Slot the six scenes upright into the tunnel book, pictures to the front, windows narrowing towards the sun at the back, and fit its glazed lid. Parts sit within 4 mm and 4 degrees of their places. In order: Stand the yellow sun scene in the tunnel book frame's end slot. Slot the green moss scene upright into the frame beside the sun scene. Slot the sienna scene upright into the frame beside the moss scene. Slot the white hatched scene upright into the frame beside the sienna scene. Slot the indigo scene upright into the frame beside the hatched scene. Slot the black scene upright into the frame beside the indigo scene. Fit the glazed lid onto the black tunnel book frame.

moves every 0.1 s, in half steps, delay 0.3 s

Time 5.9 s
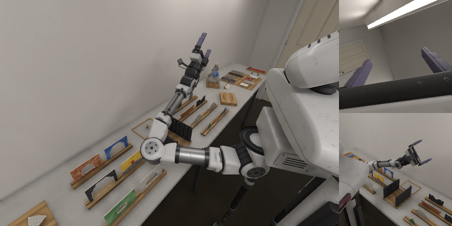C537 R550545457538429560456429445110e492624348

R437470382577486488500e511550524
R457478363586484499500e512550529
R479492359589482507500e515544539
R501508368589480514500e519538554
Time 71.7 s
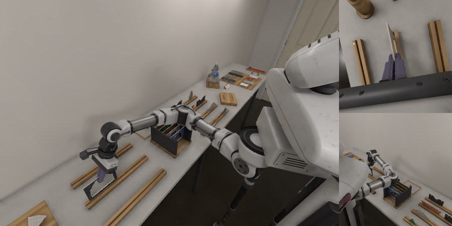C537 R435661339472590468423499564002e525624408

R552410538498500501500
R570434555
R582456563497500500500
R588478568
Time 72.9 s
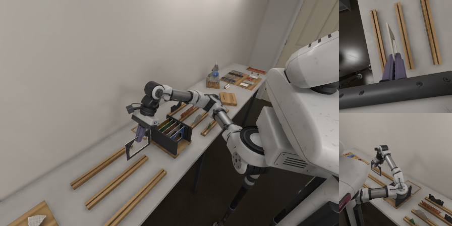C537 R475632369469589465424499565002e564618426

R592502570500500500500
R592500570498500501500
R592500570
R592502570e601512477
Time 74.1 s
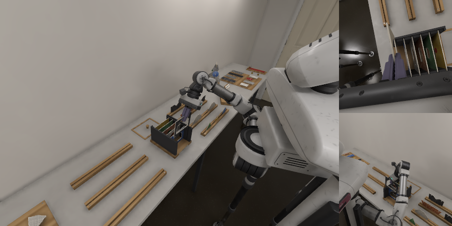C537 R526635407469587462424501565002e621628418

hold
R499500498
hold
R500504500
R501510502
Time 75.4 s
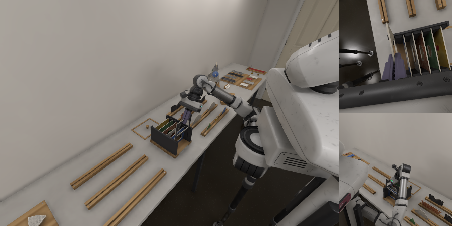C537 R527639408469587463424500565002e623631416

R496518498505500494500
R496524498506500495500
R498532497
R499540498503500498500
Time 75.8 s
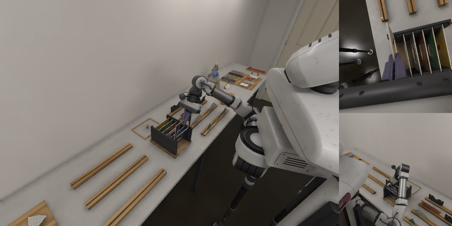C537 R526641408471589465424501565002e623631417

R499550498
R499558498
R500560500
R500560500
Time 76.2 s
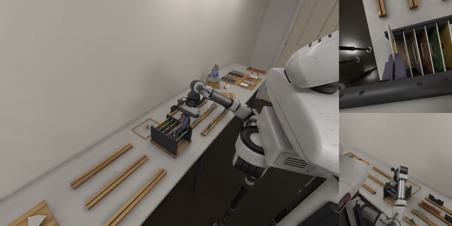C537 R526648407473591467424501565002e623633416

R500552500
R500542500
R500528500
R500518500
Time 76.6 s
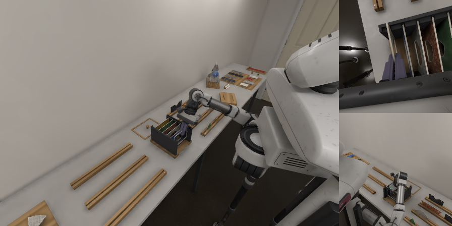C537 R526661407473590467424501564002e624640414

R500508500
hold
hold
R498502501500500500513
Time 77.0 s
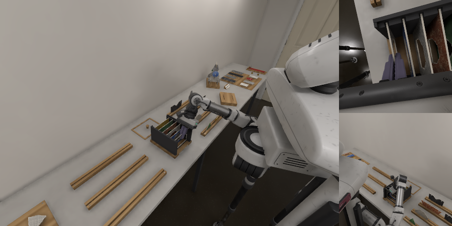C537 R526666407473591467424501564002e625644412

hold
hold
R500502500
hold
hold
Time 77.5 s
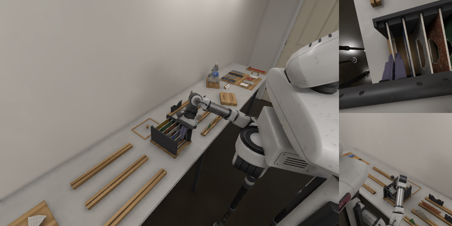C537 R526666407473590467424500565002e625644412

hold
hold
R500486500
R500470500500502500531
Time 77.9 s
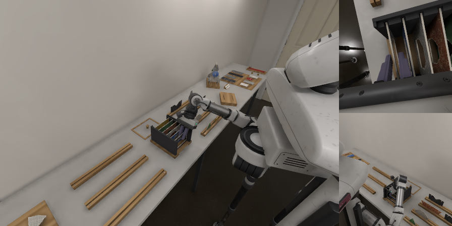C537 R526666407473590467424500564015e625645412

R495450504500506500500
R487440510500512500500
R476444518500522500500
R465460527500532500500
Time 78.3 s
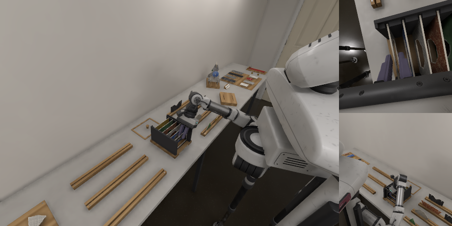C537 R526663407473590467424500565015e625643413

R459478529498538501500
R458490530500540503500
R459498532501542502500
R460500533500542500500
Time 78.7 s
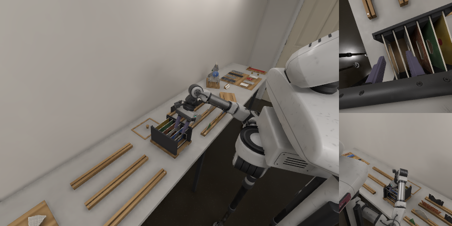C537 R521653411468591472434500575046e622635416

R460502533500540500500
R459502532500540500500
R460502531500540500500
R462502532501540502500
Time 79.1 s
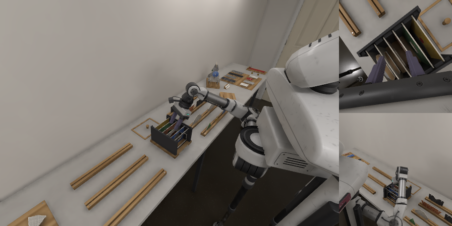C537 R513652417461590482459500591046e619632418

R462500532501540502500
R462500532500540500500
R462502532500540500500
R462502532503540500500
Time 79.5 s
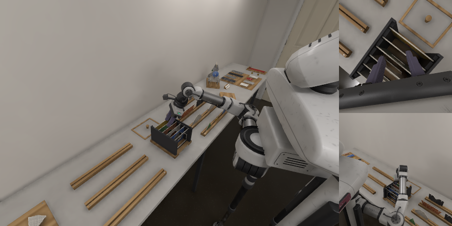C537 R504652424457590494486500599046e615629421

R463502531501540502500
R463502531500540500500
R465502533500540500500
R463502531500540500500
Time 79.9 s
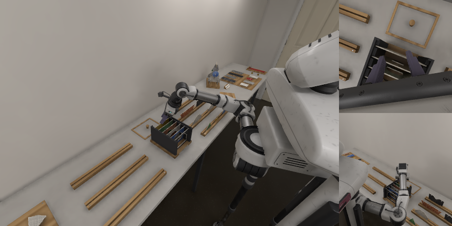C537 R496652431457590507515499599046e608624423

R463502531500540500500
R463502531502540499500
R463502531503540500500e448492508
R465502530501540502500e444492506
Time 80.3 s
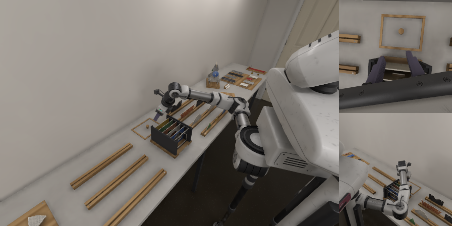C537 R489653437461590519542499591046e600621425

R466504531500540500500
R468504530500540500500
R470510526500540500500
R471518525501540502500
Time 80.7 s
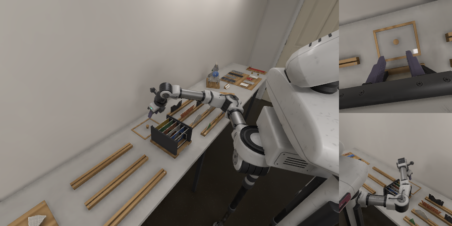C537 R481653444468590530566499575046e589618427

R477528523500540500500
R482538519500540500500
R487550515502540499500
R490558510503540500500
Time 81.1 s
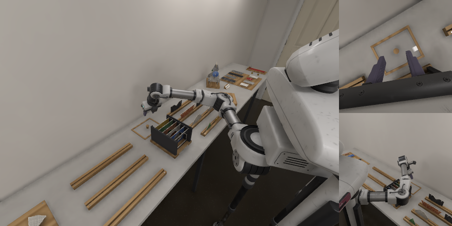C537 R475655450478590538585499553046e578616427

R496566505500538500500
R500568503500534500500
R501556502500526500500
R502536499500516500500
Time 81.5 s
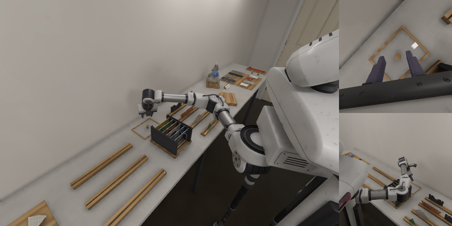C537 R472664453489589544596499526046e568619426

R503516500
hold
hold
hold
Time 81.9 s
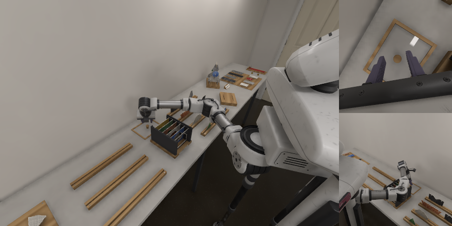C537 R472676453498589545600499507046e564624425

hold
hold
hold
R499500498
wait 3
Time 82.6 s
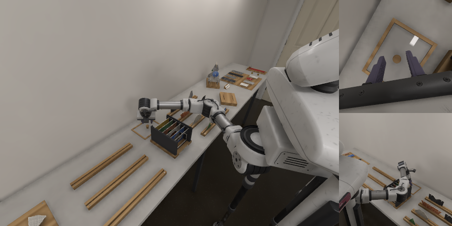C537 R472676453498589545600499507046e564625425

R500510500
R499520498
R499532498
R497538500
R498536501
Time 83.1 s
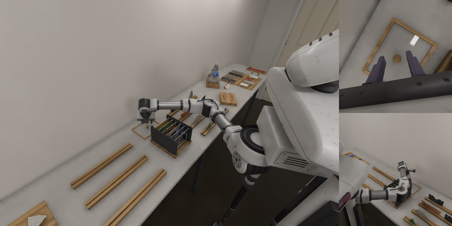C537 R472678453498589545600499507046e564625425

R500528500
hold
R500504500
hold
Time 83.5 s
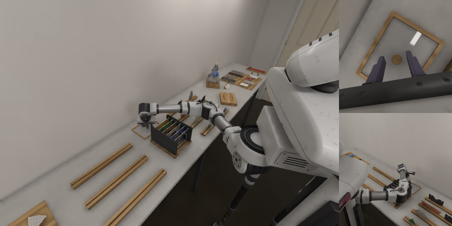C537 R472685453498589545600499507046e563628425

R500500500500500500460
R500500500500500500460
R500500500500500500460
hold
R500500500500500500462
hold
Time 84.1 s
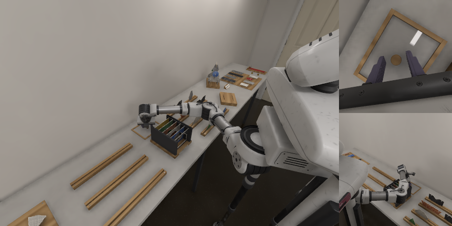C537 R472686453498589545600499507046e563629425

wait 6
R500486500
R500468500500498500500
R497440502500492500500
R492416503500486500500
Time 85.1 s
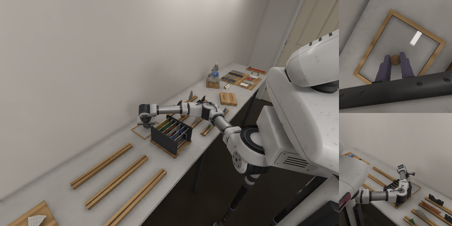C537 R472686453498589545600499507021e563629425

R489398506500482500500
R491388505500480500500
R496388501500474500500
R504396495500470500500
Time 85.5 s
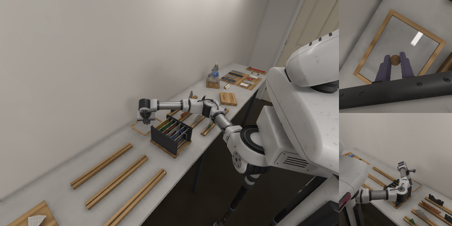C537 R471675453496589545599499512021e564624425

R516422485498466501500e541474504
R527448476498462501500e555492506
R540476469498460501500
R544488466500460500500
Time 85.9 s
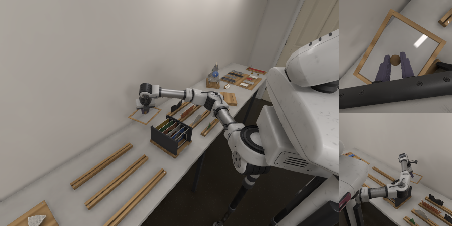C537 R470653453488589543596499529021e567613426

R546500462498460501500
R546500462498460501500
R546500462498460501500
R546500462500462500500
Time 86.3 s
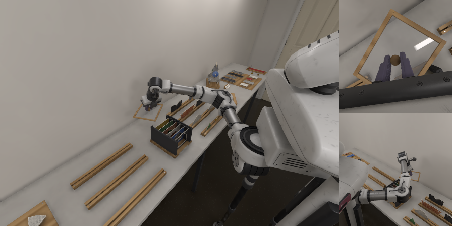C537 R477646447476590537584499555021e580612427

R546500462498462501500
R548500460497460500500
R549500462497460500500
R548500460500460500500
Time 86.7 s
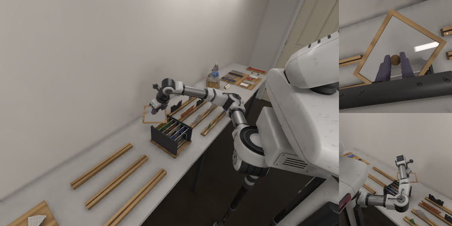C537 R486646440467590530567500574021e594616426

R548500460500460500500
R548500460498460501500
R549502462497460500500
R547504463498462501500
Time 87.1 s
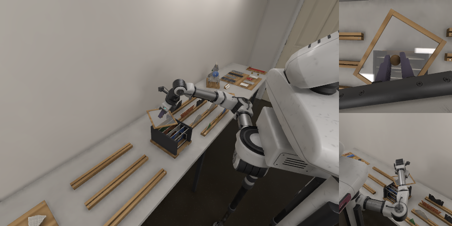C537 R497646431460590517541501591021e606621424

R540514467500462500500
R532524473500464500500
R518528484499474498500
R505526494497484500500
